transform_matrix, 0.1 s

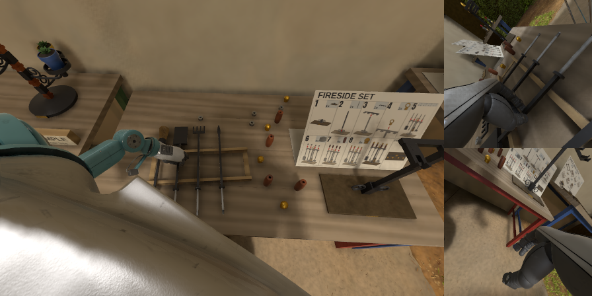R 100 -419 611, -1 0 -100, 100 -1 -1, 50, tips 15 14 125, 21 80 125, 4 79 125. L 326 354 656, 14 10 -98, -59 81 0, 3, tips 15 -36 124, 23 -53 126, 4 -54 125. Base. Head 33 59. Camera 146 37 1296, 44 28 -85, 54 -84 0
right matrix: 0.008 1.000 -0.006 0.100 1.000 -0.008 0.000 -0.419 0.000 -0.006 -1.000 0.611; gripper: 0.050; thumb: 0.015 0.014 0.125; index: 0.021 0.080 0.125; middle: 0.004 0.079 0.125
left matrix: -0.796 -0.588 0.144 0.326 -0.580 0.809 0.100 0.354 -0.175 -0.004 -0.985 0.656; gripper: 0.003; thumb: 0.015 -0.036 0.124; index: 0.023 -0.053 0.126; middle: 0.004 -0.054 0.125
base: 0.000 0.000 0.000
head: 0.572 1.024

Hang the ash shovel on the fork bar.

right index: 0.021 0.080 0.126; middle: 0.004 0.080 0.125
left matrix: -0.798 -0.588 0.130 0.326 -0.581 0.809 0.091 0.354 -0.158 -0.003 -0.987 0.657; gripper: 0.000; thumb: 0.017 -0.057 0.116; index: 0.020 -0.039 0.120; middle: 0.004 -0.048 0.122
